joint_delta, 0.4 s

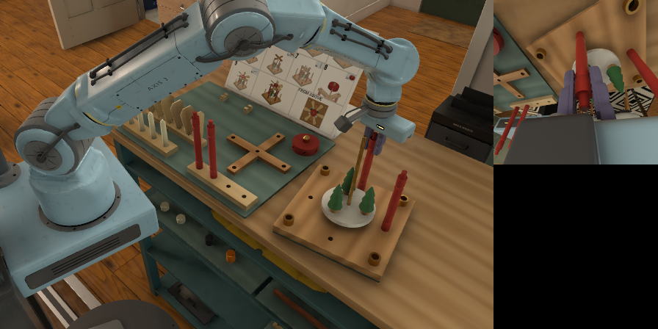R joints 41 51 26 73 -43 73 -40, 613 -292 153, 0 0 -100, 11 -99 0, 16. Torso joints 586. Base. Camera -30 -710 710, 45 61 -65, 81 -59 1

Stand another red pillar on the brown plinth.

R500501501501500496503510
